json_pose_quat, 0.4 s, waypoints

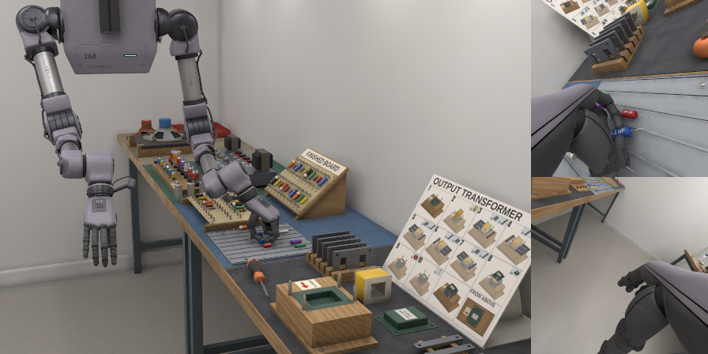R 621 -38 901, 0 -1 -100, 100 0 0, 96, tips 15 -12 123, 26 105 124, 5 106 125, -16 106 122, -40 102 103. L 420 412 811, 1 0 -100, -56 -83 0, 2, tips 16 -33 107, 22 -57 109, 5 -44 71, -11 -40 63, -27 -38 57. Base. Camera 2176 -24 1516, -94 23 -27, 24 97 1
{"right": {"position": [0.621, -0.038, 0.901], "rotation": [0.005, 0.707, 0.707, -0.003], "gripper": 0.096, "thumb": [0.015, -0.012, 0.123], "index": [0.026, 0.105, 0.124], "middle": [0.005, 0.106, 0.125], "ring": [-0.016, 0.106, 0.122], "little": [-0.040, 0.102, 0.103]}, "left": {"position": [0.420, 0.412, 0.811], "rotation": [0.001, 0.956, -0.293, 0.003], "gripper": 0.002, "thumb": [0.016, -0.033, 0.107], "index": [0.022, -0.057, 0.109], "middle": [0.005, -0.044, 0.071], "ring": [-0.011, -0.040, 0.063], "little": [-0.027, -0.038, 0.057]}, "base": [0.000, 0.000, 0.000]}

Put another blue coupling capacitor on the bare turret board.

{"right": {"position": [0.621, -0.038, 0.902]}, "left": {"position": [0.415, 0.414, 0.841], "rotation": [0.001, 0.956, -0.293, -0.001], "gripper": 0.000, "thumb": [0.016, -0.039, 0.105], "index": [0.021, -0.051, 0.106], "middle": [0.005, -0.044, 0.066], "ring": [-0.011, -0.041, 0.058], "little": [-0.027, -0.038, 0.054]}, "base": [-0.001, 0.000, 0.000]}
